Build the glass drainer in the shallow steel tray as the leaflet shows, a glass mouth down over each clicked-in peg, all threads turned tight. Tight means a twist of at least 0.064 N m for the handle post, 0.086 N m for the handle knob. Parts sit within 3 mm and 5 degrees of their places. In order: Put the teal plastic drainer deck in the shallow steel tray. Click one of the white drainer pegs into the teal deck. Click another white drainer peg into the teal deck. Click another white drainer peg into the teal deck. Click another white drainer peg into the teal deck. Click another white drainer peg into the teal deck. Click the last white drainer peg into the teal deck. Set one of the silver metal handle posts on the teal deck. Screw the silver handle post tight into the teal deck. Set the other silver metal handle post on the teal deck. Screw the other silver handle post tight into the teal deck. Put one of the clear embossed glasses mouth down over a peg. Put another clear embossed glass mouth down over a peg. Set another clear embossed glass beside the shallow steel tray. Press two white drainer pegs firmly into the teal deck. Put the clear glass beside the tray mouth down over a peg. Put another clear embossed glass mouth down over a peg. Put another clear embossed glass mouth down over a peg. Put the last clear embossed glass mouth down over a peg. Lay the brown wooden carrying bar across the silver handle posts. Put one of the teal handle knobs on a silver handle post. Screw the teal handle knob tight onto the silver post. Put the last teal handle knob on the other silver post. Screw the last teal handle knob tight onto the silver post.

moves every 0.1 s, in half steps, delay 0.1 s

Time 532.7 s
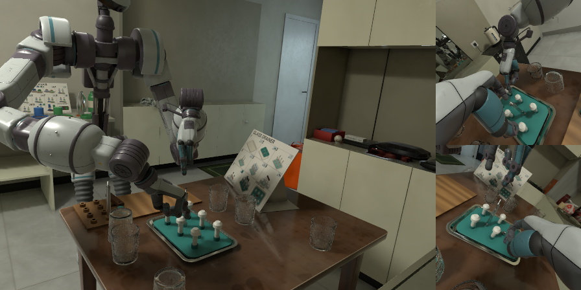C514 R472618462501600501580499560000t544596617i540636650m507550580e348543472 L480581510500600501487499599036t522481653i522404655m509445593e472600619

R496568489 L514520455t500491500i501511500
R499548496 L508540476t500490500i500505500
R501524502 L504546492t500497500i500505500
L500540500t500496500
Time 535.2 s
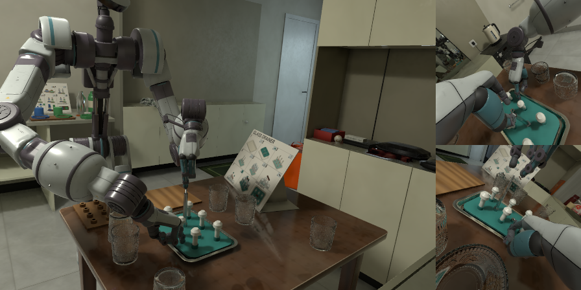C514 R472635460502600502579497561000t544596617i541637649m507550580e352551476 L482591501500600500487500599014t521466653i523418655m509446593e470601619

R501514502 L506516500
R501518502 L509534501
L507542502
L506542500
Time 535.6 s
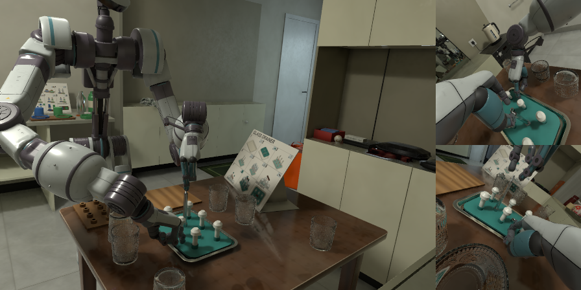C514 R472635460503600502579496561000t544596617i540637649m507550580e352552477 L483595501500600500487499599014t521466653i523418655m509446593e469602623

L504536499
R503518501i499496502 L502532499
L502518499
Ri498496502
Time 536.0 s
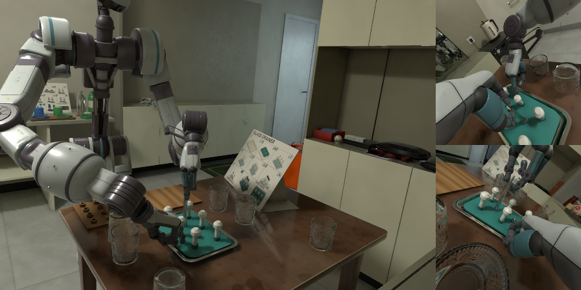C514 R472636460503600503579495561000t544596617i541637649m507550580e352552477 L483603501500600500487500599014t521466653i523418655m509446593e467603626

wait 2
R501520502
hold
Ri498496502 L503502497
L505502496
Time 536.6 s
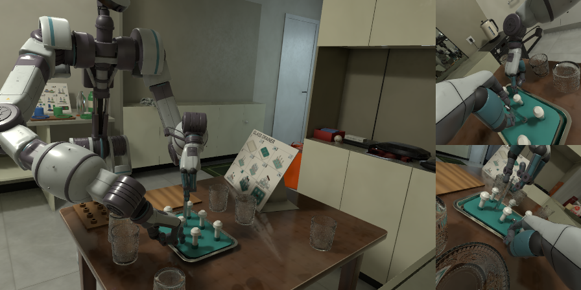C514 R472636460504600503579495561000t544596617i540637649m507550580e352552477 L483603501500600500487500599014t521466653i523418655m509446593e467603626

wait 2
Ri498496501
hold
Ri498495501 L501502497t500497500i500503500
L501506497500502500500t500492498i501508498m500500498
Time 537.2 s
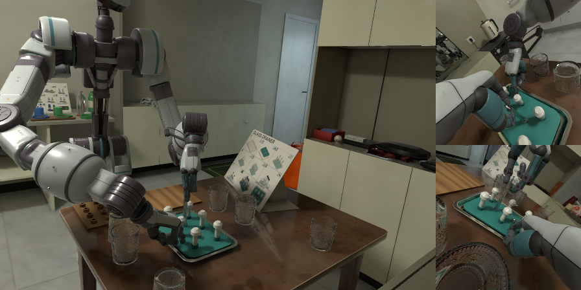C514 R472636460504600503579495561000t544596617i540637649m507550580e352552477 L483603501500600500487500599013t521466653i523418655m509446593e467603626

L503508497t500497499i500503499m500499500
Ri498494502 L504508499500502500500t500500501m500500501
L502506499500504500500t500503501i500497501m500500501
Ri498493503 L502508499
